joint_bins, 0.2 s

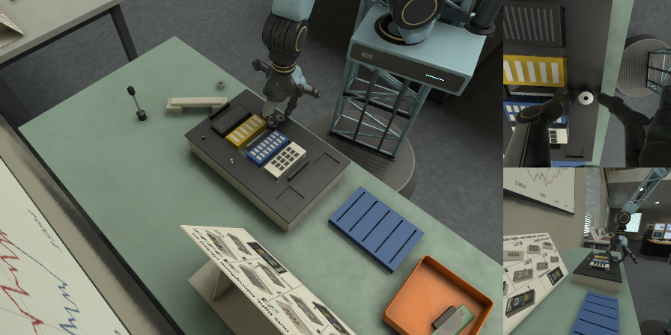R joints 59 22 38 133 -25 32 -167, 474 -195 103, 0 1 -100, -97 25 0, 36, tips 0 -31 176, 30 125 157, 0 29 178, -30 125 157. Torso joints 481. Base. Camera 1115 102 899, -46 -30 -84, -50 87 -3

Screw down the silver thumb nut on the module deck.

128 128 128 128 128 128 128 31 128 135 128 128 128 128 128 120 128 128 128 128 128 128 128 128
